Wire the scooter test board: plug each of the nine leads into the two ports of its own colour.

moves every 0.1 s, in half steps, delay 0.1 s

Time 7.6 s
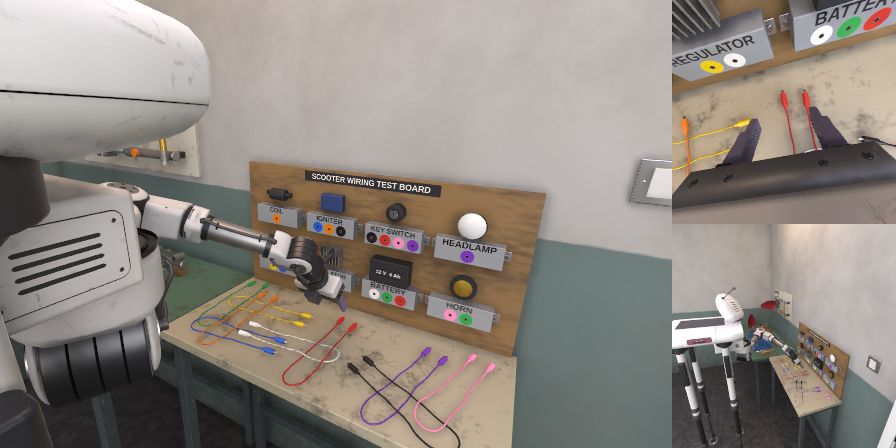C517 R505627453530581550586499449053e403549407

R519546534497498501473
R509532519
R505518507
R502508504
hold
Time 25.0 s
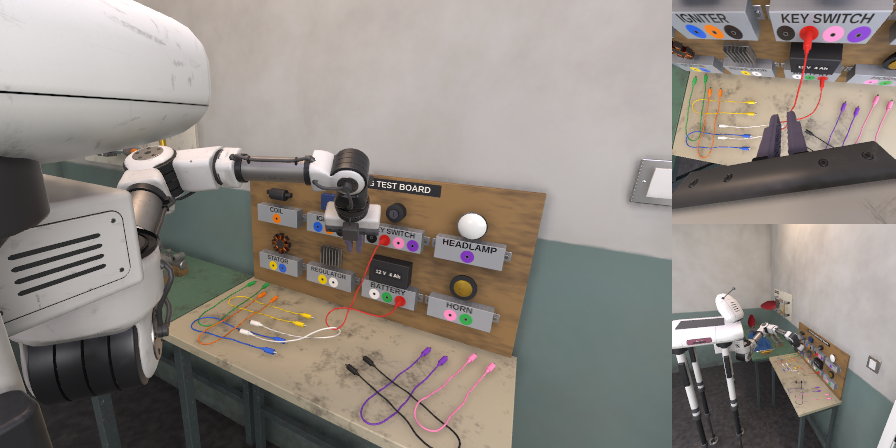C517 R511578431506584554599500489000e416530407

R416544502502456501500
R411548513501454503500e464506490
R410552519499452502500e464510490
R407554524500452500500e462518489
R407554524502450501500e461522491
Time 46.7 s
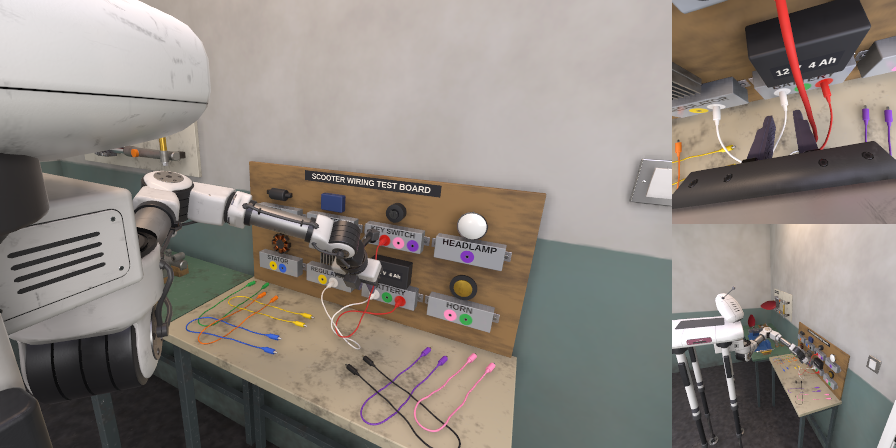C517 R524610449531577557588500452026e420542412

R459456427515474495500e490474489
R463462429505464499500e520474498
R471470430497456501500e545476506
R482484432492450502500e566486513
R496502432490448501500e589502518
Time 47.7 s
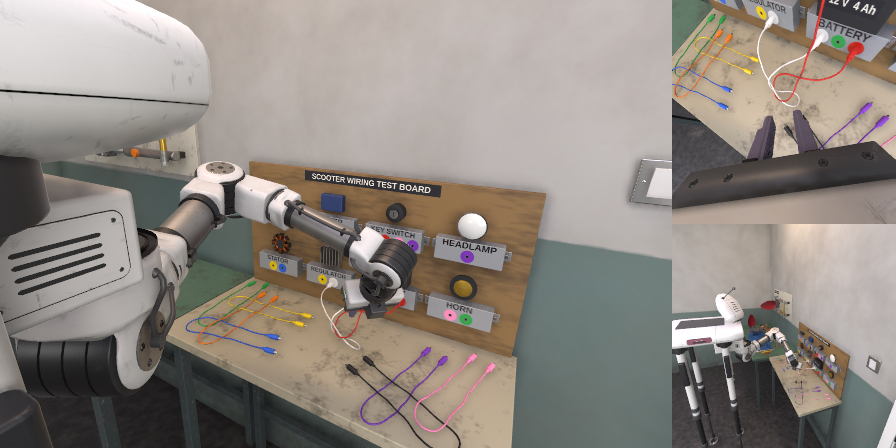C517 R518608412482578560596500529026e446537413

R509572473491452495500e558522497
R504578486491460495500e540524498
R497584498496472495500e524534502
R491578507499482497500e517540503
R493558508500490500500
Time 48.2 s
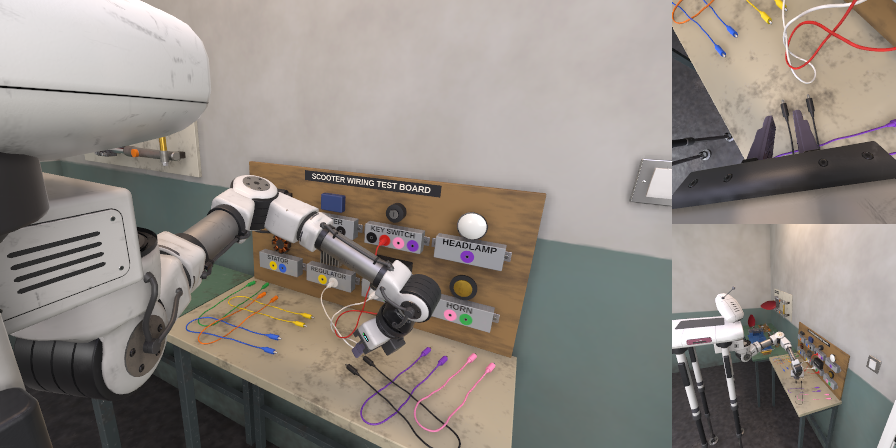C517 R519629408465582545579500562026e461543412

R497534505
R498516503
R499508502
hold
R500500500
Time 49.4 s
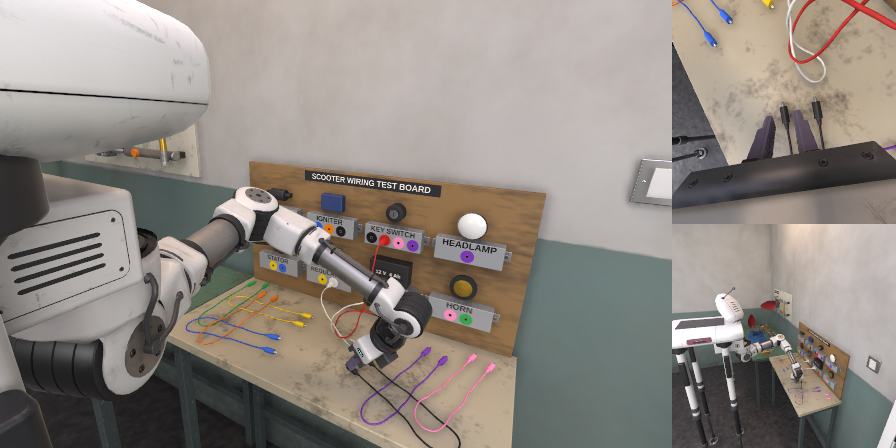C517 R516638411463582544577500564026e461550413

R494528506
R498518503
hold
R500502500
R500500500502500501474
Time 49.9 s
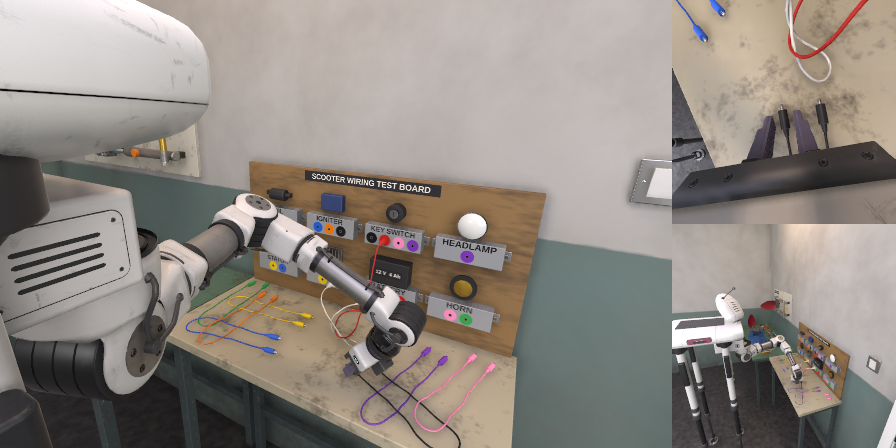C517 R515643412464582544577500564026e460553414

hold
R500500500500500500500
hold
hold
hold
hold
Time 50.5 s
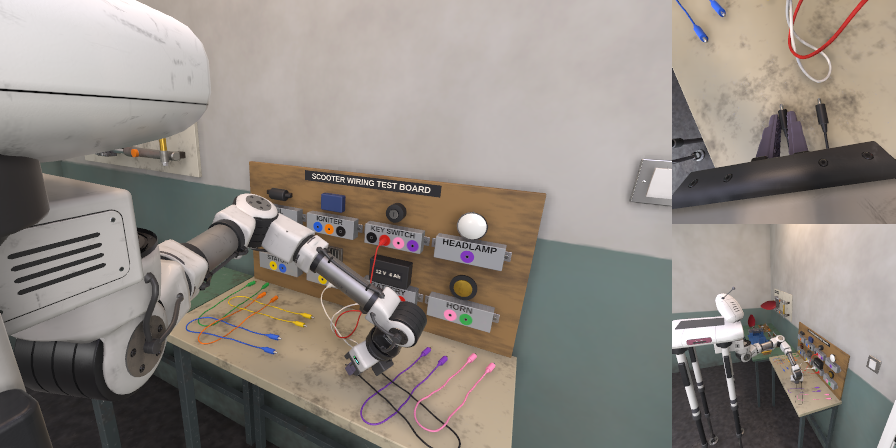C517 R515643412463582544577500564011e460553414

hold
R500480500e496480500
R504456498e494466499
R514432492e500462496
R525418485500504500500e508454491
R545414475500514500500e522452485
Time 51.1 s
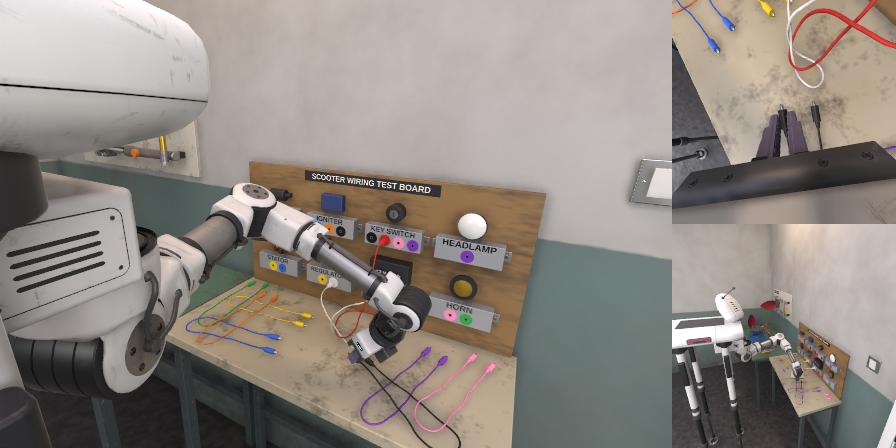C517 R517632411464582545577500563011e459548413

R561414466500526500500e534452481
R573416459502532501500
R576416457502534501500
R578416458500534500500e544458472
R578414458500534500500e542456469
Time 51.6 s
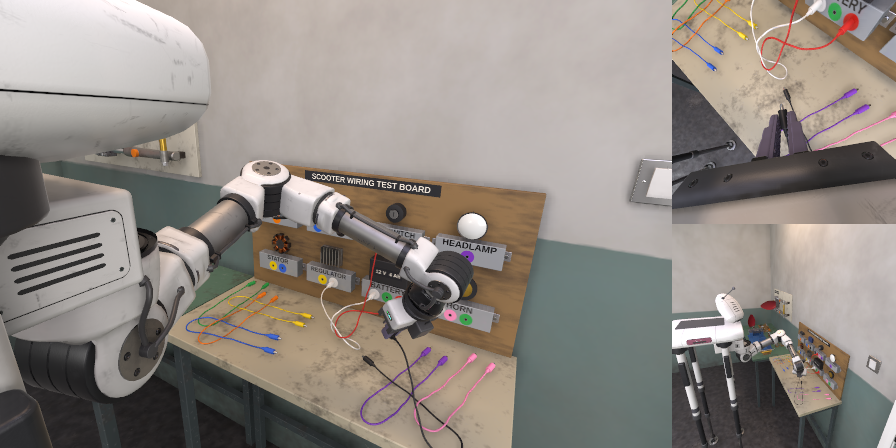C517 R535609401476581553591500541011e469535408

R575414458500534500500e540460468
R573416459500532500500e534464469
R568412463500532500500e527462470
R561408466501532498500e519460472
R551404472501532498500e511460474
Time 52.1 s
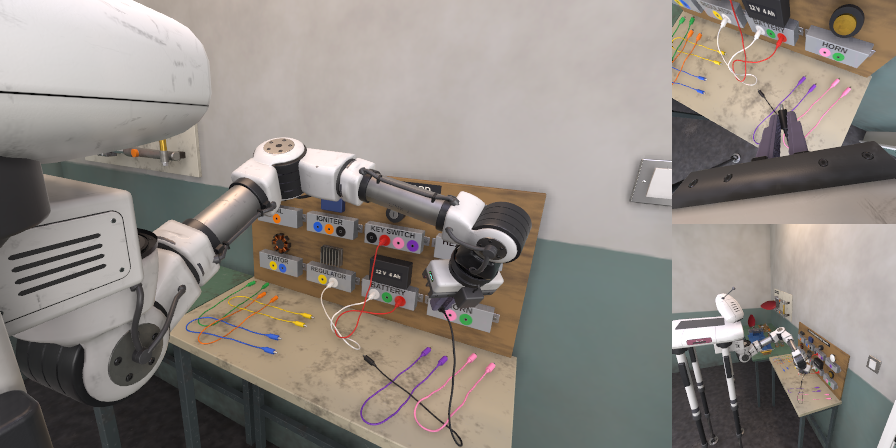C517 R555585390493581558599500512011e479524400

R542404476503530499500e504464477
R533402480510530499500e506482485
R525400485519528499500
R518396490525528496500e496474486
R512388491531530495500e485472489
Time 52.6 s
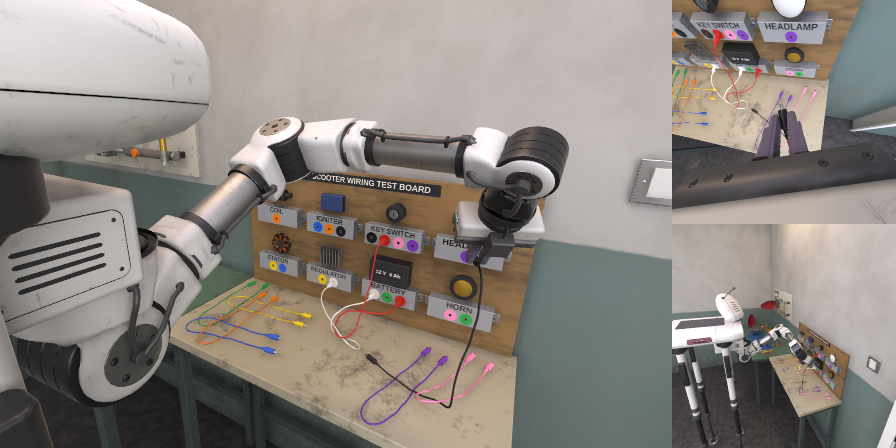C517 R565558385511575565599500484011e480516394

R506384494533532491500e479482500
R502380497534532490500e472486504
R500378500533530487500e470490508
R500376500534526485500e477494507
R498376499532514484500e489490498
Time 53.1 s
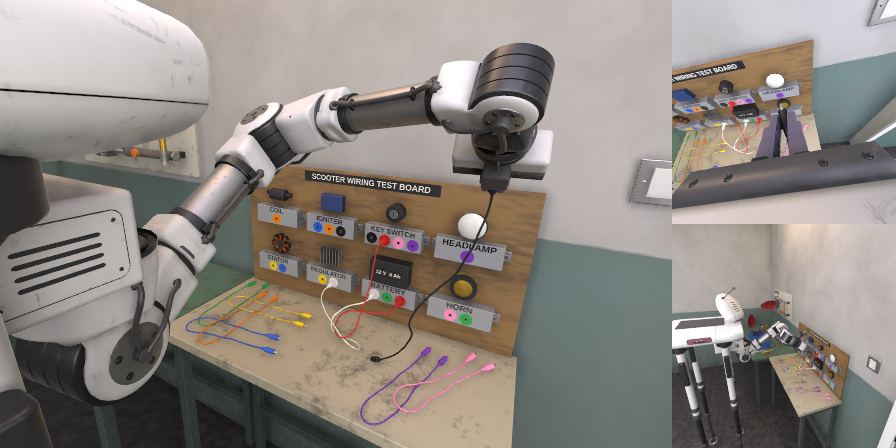C517 R566525383538551577590500456011e474511394

R498376499533504483500e504488489
R499376497533500483500e514494488
R499378497532500481500e519498488
R501380498531500483500e523502488
R500384500529500482500e527506490
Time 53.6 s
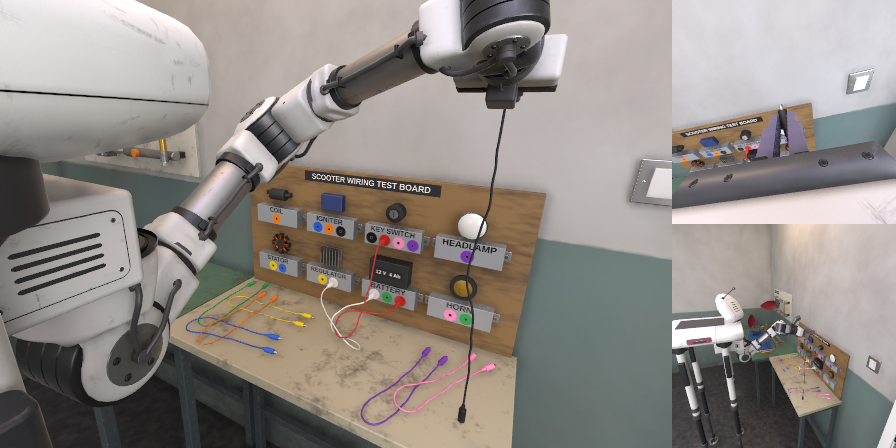C517 R566491383547520586588500452011e476509392

R500404500524498486500e527510493
R500430500517498491500e527512493
R502462501509500493500e518510497
hold
hold
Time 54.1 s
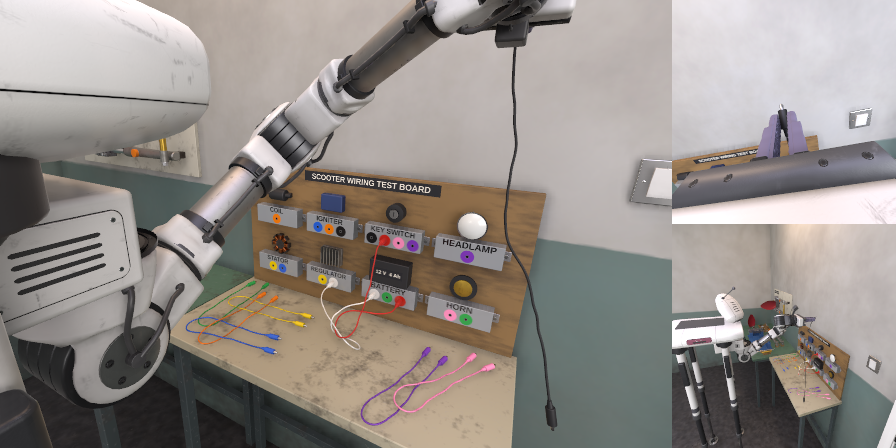C517 R566471383548502588588499452011e482511389

R500502500
hold
hold
hold
hold
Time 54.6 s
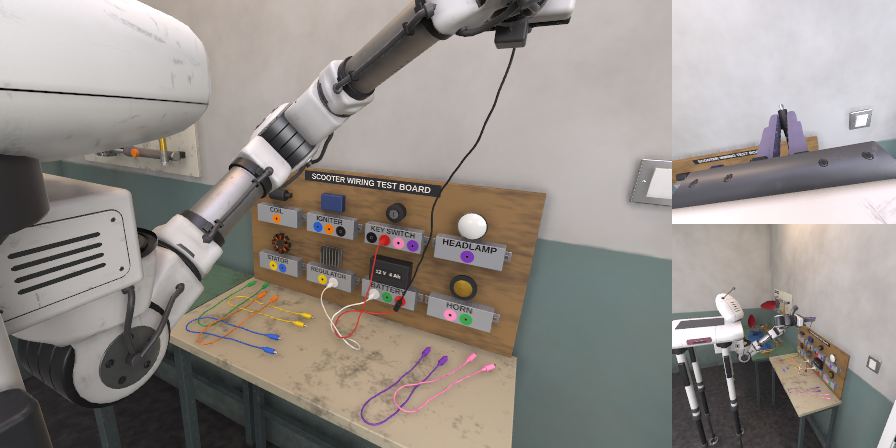C517 R566471383548502588588499452011e482511390

hold
hold
hold
hold
hold
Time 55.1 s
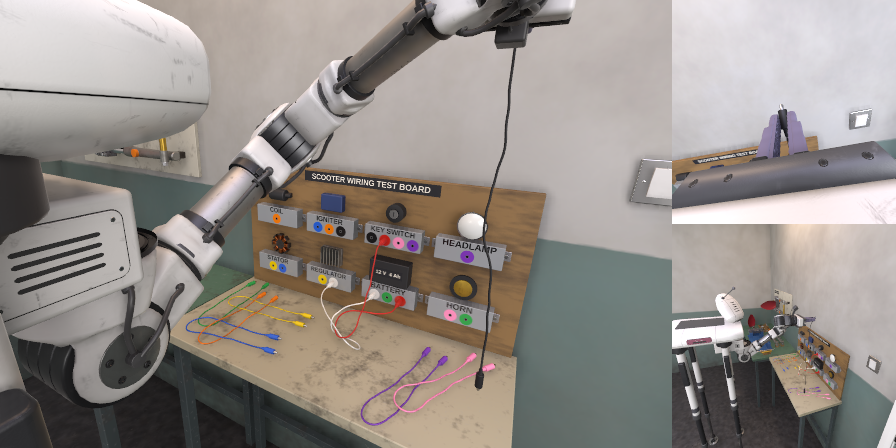C517 R566472383548502588588499452011e482511390

hold
hold
hold
hold
hold
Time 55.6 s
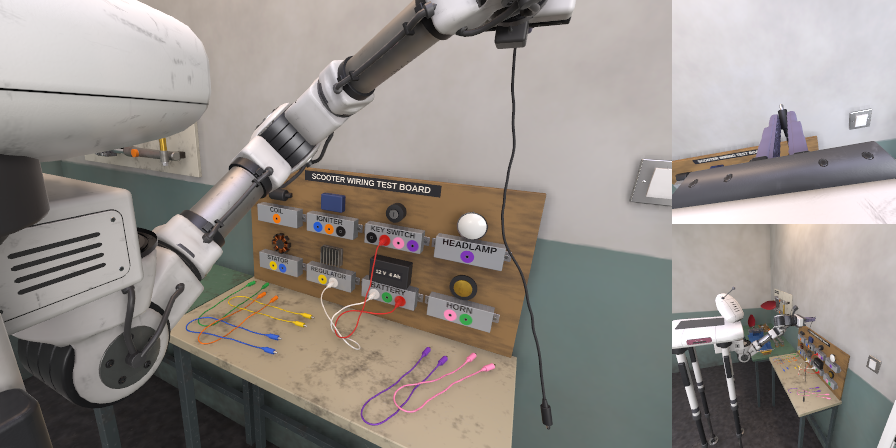C517 R566471383548502588588499452011e482511390

hold
hold
hold
hold
R486504508499500502500
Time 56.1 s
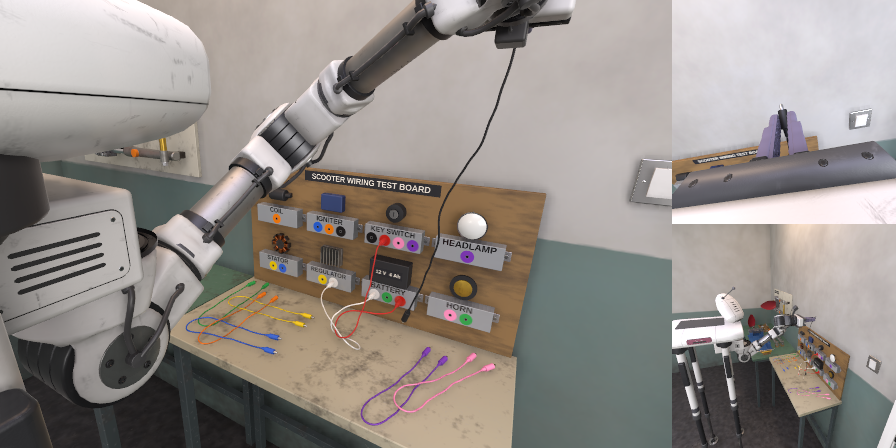C517 R566471383548502588588499452011e482511390

R467510517
R445516530496500502500
R427522541
R414526547495500504500e431530550
R405528551495498504500e416528548
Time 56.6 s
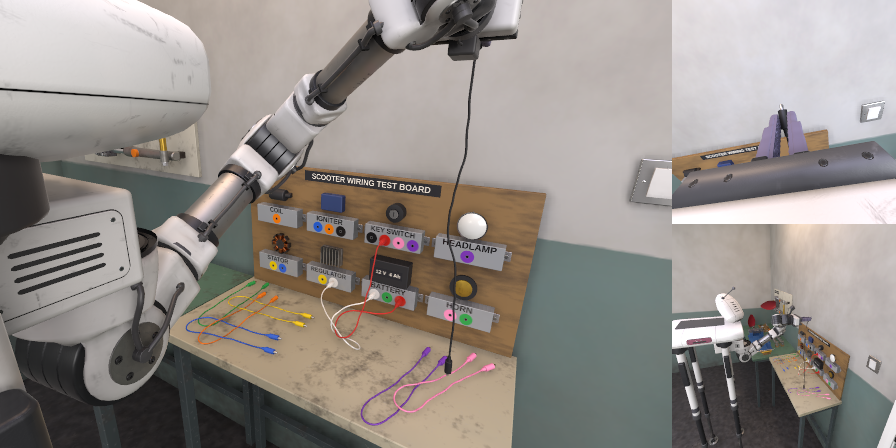C517 R552476390548504587588500452011e474516397

R401528554494498503500e410530542
R401528554493500505500e410538540
R403528555493500505500e392526530
R404528553494498503500e360508513
R402528552494498503500e336498494
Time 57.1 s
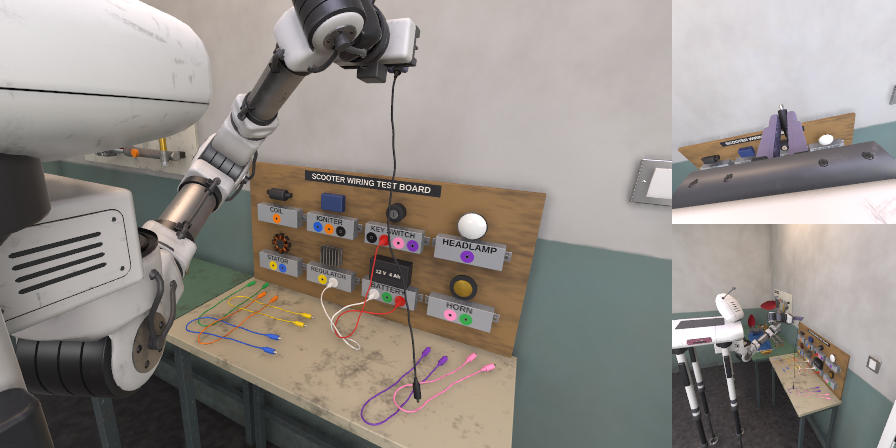C517 R525483405548511587588500452011e449524408

R403528550493500505500e341508483
R405528551493500505500e358522477
R409528549493500505500e385540479
R425534542490500506500e405538477
R444546532487500506500e427532478
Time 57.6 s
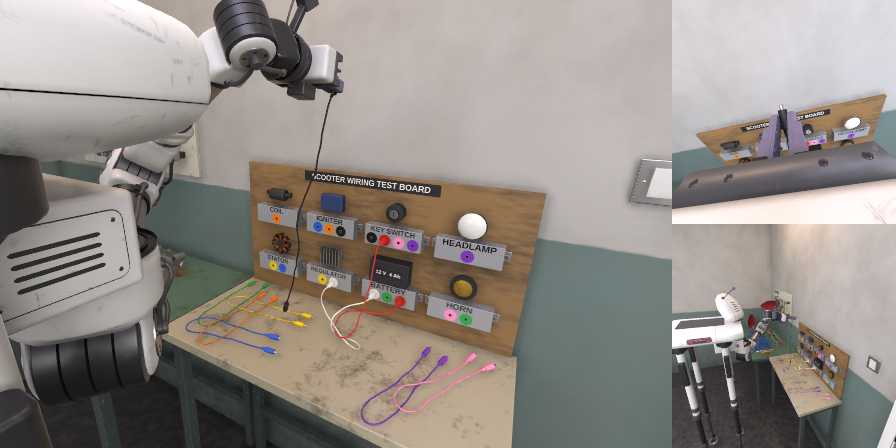C517 R500491419547519586588500452011e409529404

R467566520483500509500e458532489
R488586512479500513500e468522491
R498604511475500515500e469514486
R498614515470500515500e478526494
R496616526470500515500e489540503
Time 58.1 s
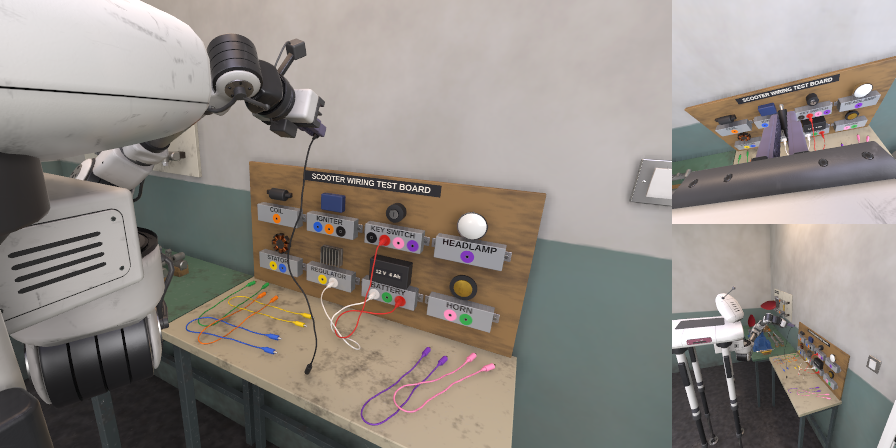C517 R494513423544539581588500452011e396536400

R495614536469500517500
R494612543472500516500
R493606547473500514500
R497598552476498514500e501538505
R504588556477500512500e508530507
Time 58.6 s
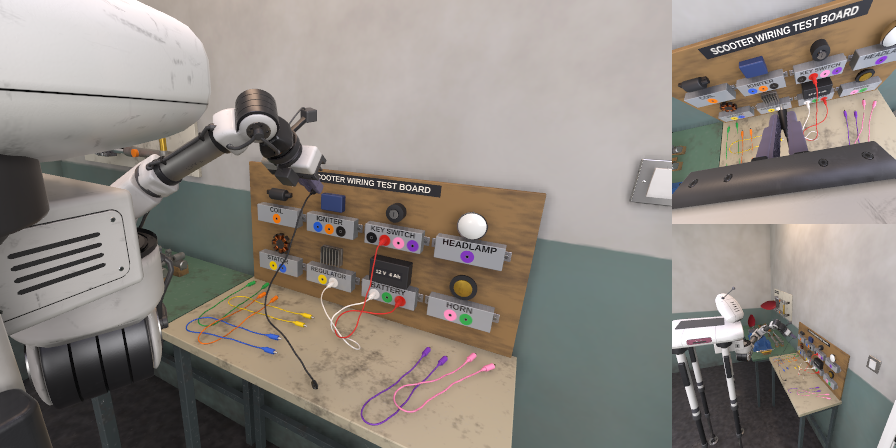C517 R493544434537565566587500452011e393550402

R510578562480500511500e516526512
R515574569481500509500
R520566577483500509500
R526558582487500506500
R527548581494500503500e540510519
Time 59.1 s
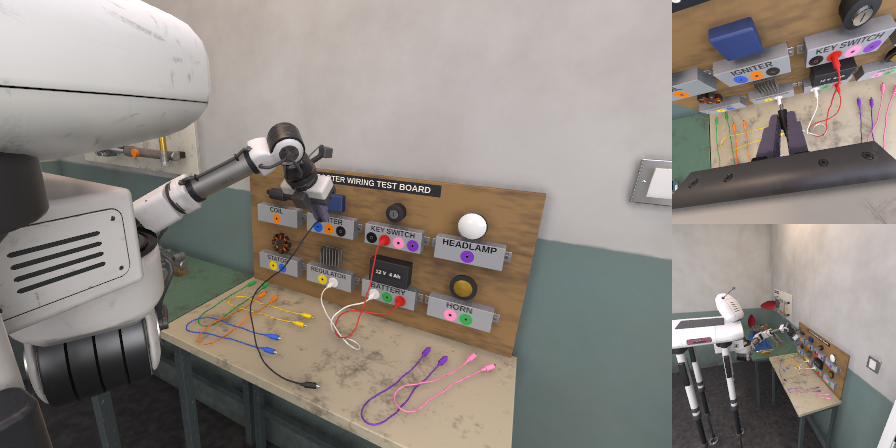C517 R497565453529580553587500451011e399558406

R526538573e530510515
R519524555e523506511
R512514535
R506506517
R504500509
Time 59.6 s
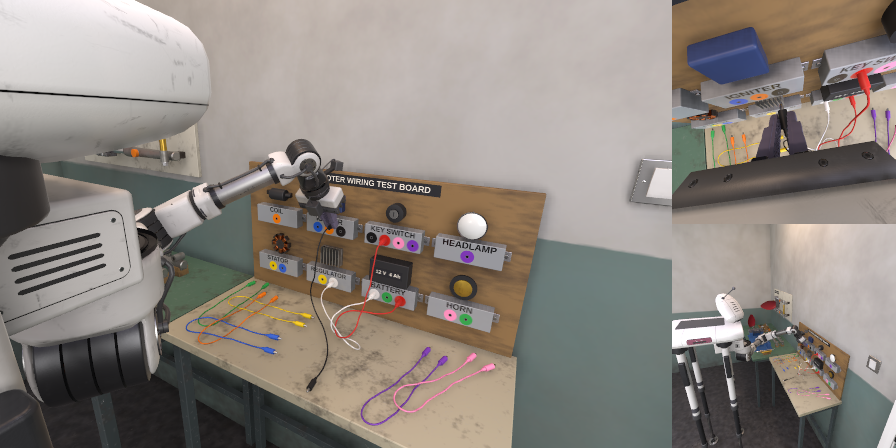C517 R502574468528581551587500451011e406561409

hold
hold
hold
hold
hold
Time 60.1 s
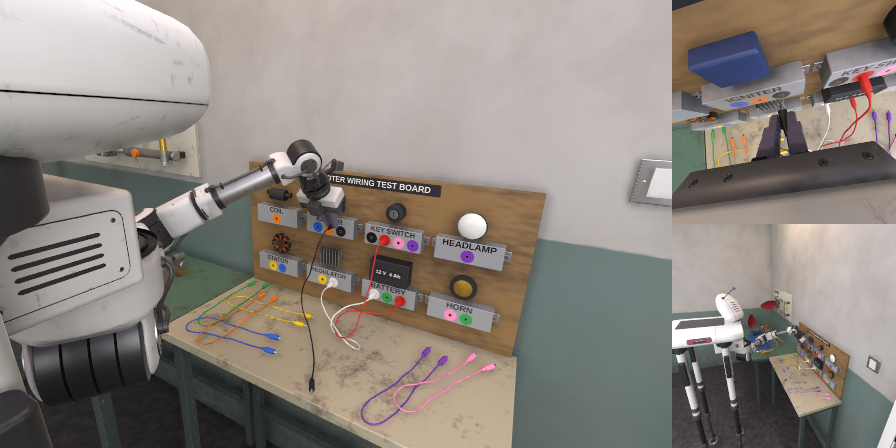C517 R502574468529581552587500451011e407561409

hold
R501510503
R503522506499500502500
R506530510
R507532511
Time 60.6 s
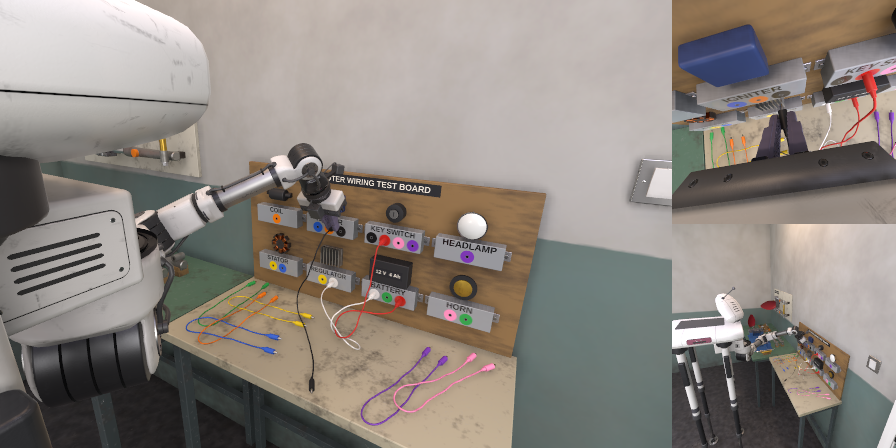C517 R503577469528581551587501451011e407562409

R506524513
R508510514
R507502516
R507500516
R509500517
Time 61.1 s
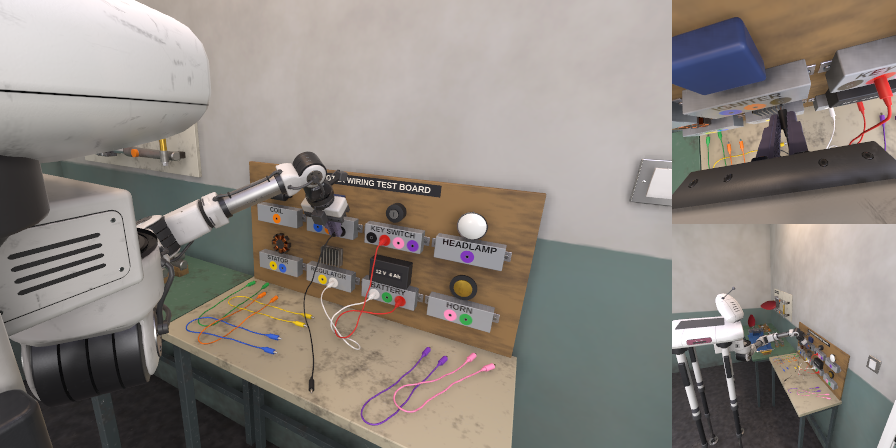C517 R505581473528581551587501451011e410565410

R510498515
R510498518e511494504
R510498522e510494503
Re508496502
hold
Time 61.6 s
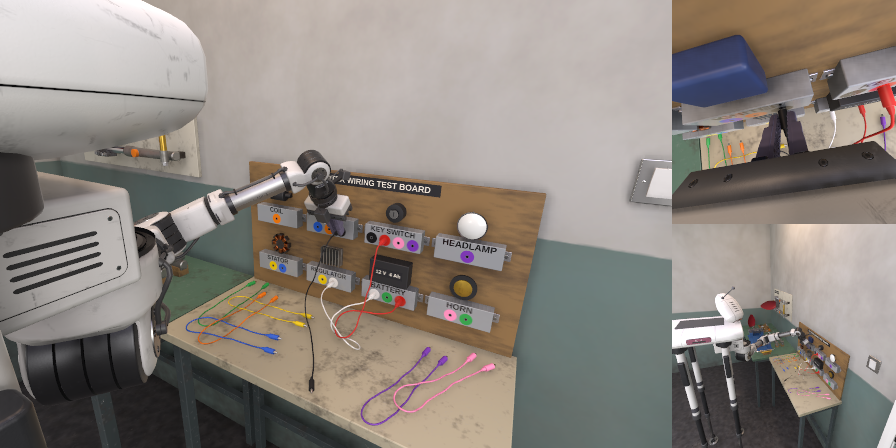C517 R506581475527583549587501451011e412563411

hold
hold
R501500505503500499500
R498500499500500500500
R498500496
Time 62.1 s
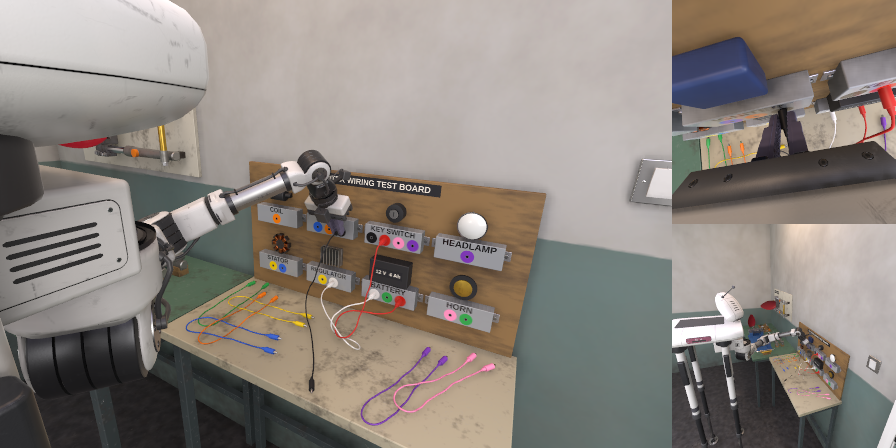C517 R506581475527583549587501451011e412563411

hold
hold
R500498500500500500500
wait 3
R498498499500500500515
hold
hold
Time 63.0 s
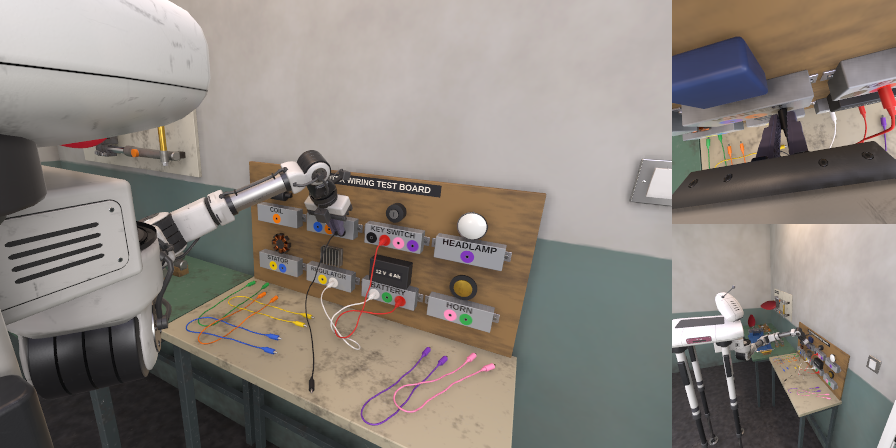C517 R506581475527583550587501451011e412563411

hold
hold
hold
R499496495
R491482483
R483468467497502501500
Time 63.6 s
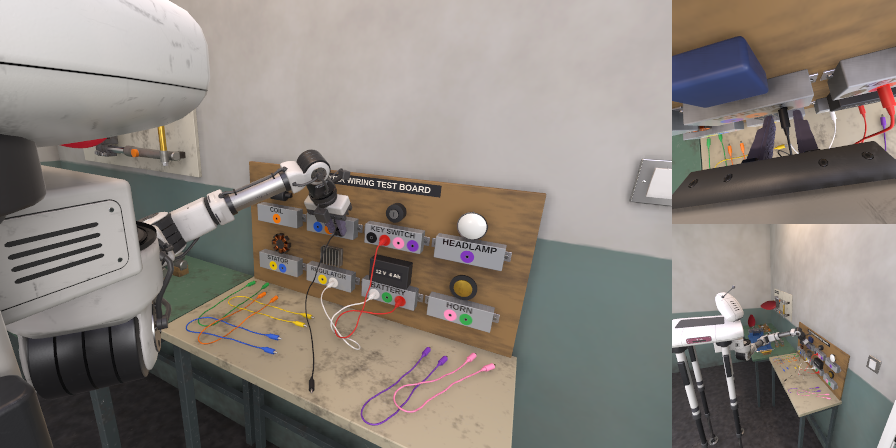C517 R506580475527583550587501451026e412563411

R474462445497508501500
R469470433500520500500e449498480
R469488433500534500500
R470504436500544500500
R475510436500554500500
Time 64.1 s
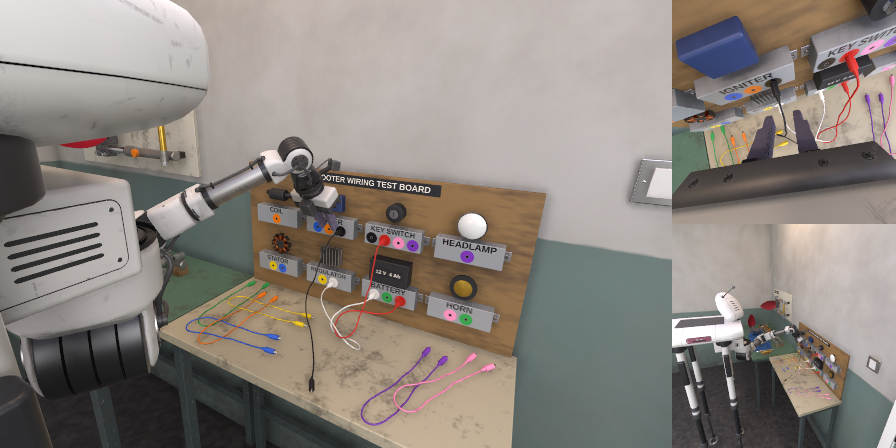C517 R499573461534583545579501439026e402563407

R476512435500560500500e457540470
R476516435500562500500e462536471
R479522437498562499500e470540473
R484528437497562501500
R490534438499562502500
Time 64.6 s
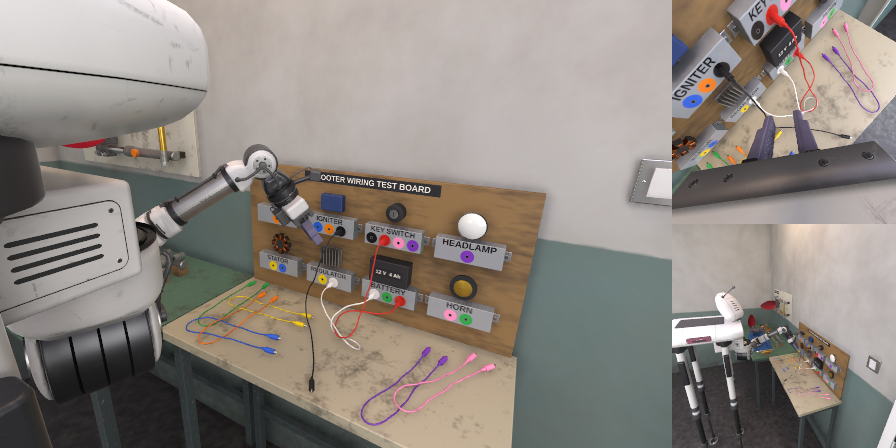C517 R492577441553583518531501405026e390576398

R494540443500562500500
R498546448498562499500e505538491
R503550451498560499500e509530496
R504552454500560500500
R506552455500562500500
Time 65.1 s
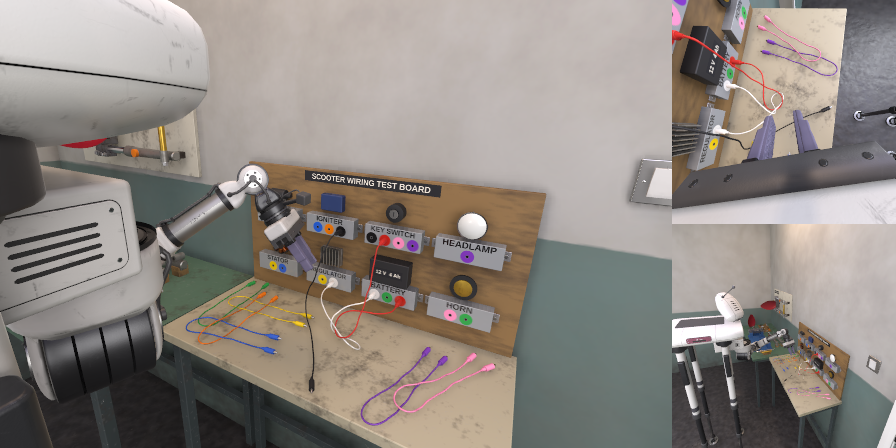C517 R491589426555583486474500403026e391587396

R506552457500562500500
R506554457499560502500e520508509
R505554459499560502500e511486513
R504554461500560500500e509470517
R502558464498560499500e509464519
